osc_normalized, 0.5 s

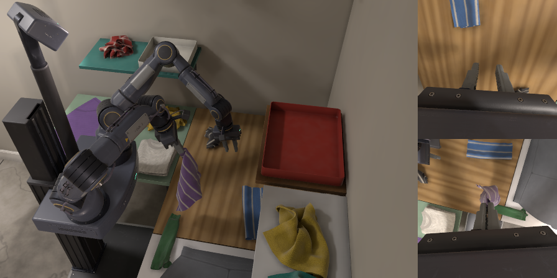R 402 3 1165, 33 10 -94, 29 -96 0, 2. L 559 258 931, 21 -1 -98, -98 6 -21, 31. Base. Camera 681 -927 2154, -13 70 -70, 99 16 -2

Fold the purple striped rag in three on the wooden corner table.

[0.000, 0.000, 0.000, 0.000, 0.000, 0.000, 0.93, 0.000, 0.000, 0.000, 0.000, 0.000, 0.000, 0.44, 0.000, 0.000, 0.000]
